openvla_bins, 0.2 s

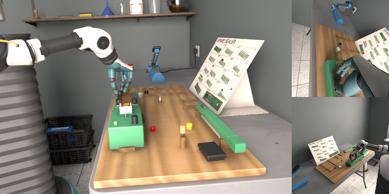R -101 -26 933, 5 96 26, 57 -24 79, 24, tips 15 27 125, 24 66 126, 6 66 125, -10 40 65, -21 39 59. Base. Camera 315, -5 -96 -27

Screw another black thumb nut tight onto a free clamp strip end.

128 129 128 125 67 111 64 128 128 128 128 128 128 128 128 128 128 128 128 128 128 128 128 128 128
